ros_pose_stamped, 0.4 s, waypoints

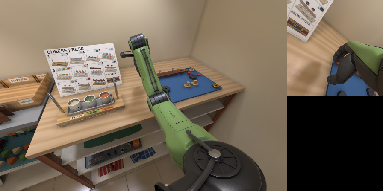R 616 -410 1008, -13 -12 -98, 88 -47 -6, 54, tips 15 12 125, 24 82 126, 6 81 126, -10 40 66. Base. Head -38 41. Camera 117 -52 1352, 59 -46 -66, -61 -79 0
pose: {position: {x: 0.6165, y: -0.4100, z: 1.0076}, orientation: {x: 0.854, y: 0.513, z: -0.088, w: 0.017}}
gripper: {position: 0.0543}
thumb: {thumb_x: 0.0154, thumb_y: 0.0122, thumb_z: 0.1246}
index: {index_x: 0.0238, index_y: 0.0816, index_z: 0.1259}
middle: {middle_x: 0.0061, middle_y: 0.0815, middle_z: 0.1256}
ring: {ring_x: -0.0099, ring_y: 0.0399, ring_z: 0.0659}
base: {forward: 0.0000, left: 0.0000, turn_left: 0.000}
head: {pan: -0.661, tilt: 0.721}

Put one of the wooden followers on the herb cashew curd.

pose: {position: {x: 0.5624, y: -0.5164, z: 1.0007}, orientation: {x: 0.929, y: 0.357, z: -0.099, w: 0.006}}
thumb: {thumb_x: 0.0154, thumb_y: 0.0125, thumb_z: 0.1246}
index: {index_x: 0.0238, index_y: 0.0812, index_z: 0.1259}
middle: {middle_x: 0.0061, middle_y: 0.0816, middle_z: 0.1255}
ring: {ring_x: -0.0099, ring_y: 0.0399, ring_z: 0.0660}
base: {forward: -0.0001, left: 0.0000, turn_left: 0.001}
head: {pan: -0.658, tilt: 0.722}
